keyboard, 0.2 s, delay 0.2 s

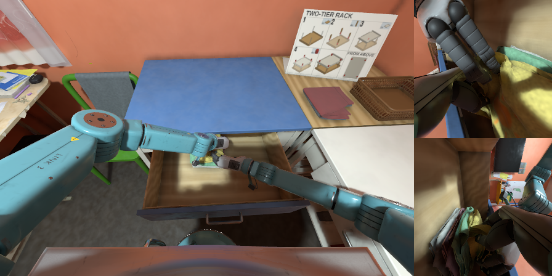R 48 595 322, -34 58 74, -92 -38 -12, 1, tips 16 41 123, 21 57 125, 3 58 124. L 43 593 404, -17 69 70, -98 -20 -4, 0, tips 14 -43 122, 23 -57 125, 3 -56 125. Base. Head 0 55. Camera 1291, 0 82 57, 100 0 0

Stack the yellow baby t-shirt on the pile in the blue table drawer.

R> a4 f1 s1 x1 L> a3 f1 s2 k1
